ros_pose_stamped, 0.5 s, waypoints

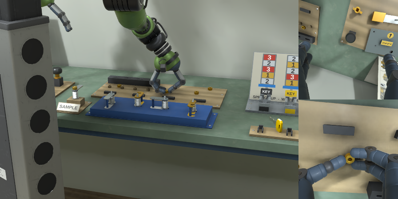R 439 -94 6, 0 0 -100, -56 83 0, 7, tips 0 -12 129, 12 12 130, -12 12 130. L 244 297 215, 8 -12 -99, -57 81 -15, 126, tips 0 75 145, 12 -74 147, -12 -74 147. Base. Camera -737 -1037 552, 70 62 -35, 65 -76 -1
right_pose: {position: {x: 0.4392, y: -0.0936, z: 0.0055}, orientation: {x: 0.290, y: -0.957, z: -0.002, w: 0.001}}
right_gripper: {position: 0.0067}
right_thumb: {thumb_x: 0.0000, thumb_y: -0.0123, thumb_z: 0.1287}
right_index: {index_x: 0.0115, index_y: 0.0115, index_z: 0.1305}
right_middle: {middle_x: -0.0115, middle_y: 0.0116, middle_z: 0.1304}
left_pose: {position: {x: 0.2441, y: 0.2971, z: 0.2152}, orientation: {x: -0.299, y: 0.952, z: -0.070, w: 0.021}}
left_gripper: {position: 0.1261}
left_thumb: {thumb_x: 0.0000, thumb_y: 0.0752, thumb_z: 0.1454}
left_index: {index_x: 0.0115, index_y: -0.0741, index_z: 0.1465}
left_middle: {middle_x: -0.0115, middle_y: -0.0741, middle_z: 0.1465}
base: {forward: 0.0000, left: 0.0000, turn_left: 0.000}

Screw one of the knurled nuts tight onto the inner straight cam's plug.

right_pose: {position: {x: 0.3448, y: -0.1667, z: 0.0656}, orientation: {x: 0.548, y: -0.836, z: -0.020, w: 0.012}}
right_gripper: {position: 0.0000}
right_thumb: {thumb_x: 0.0000, thumb_y: -0.0097, thumb_z: 0.1276}
right_index: {index_x: 0.0115, index_y: 0.0095, index_z: 0.1297}
right_middle: {middle_x: -0.0115, middle_y: 0.0087, middle_z: 0.1288}
left_pose: {position: {x: 0.2433, y: 0.2965, z: 0.2156}, orientation: {x: -0.299, y: 0.952, z: -0.070, w: 0.021}}
base: {forward: 0.0002, left: 0.0000, turn_left: 0.000}
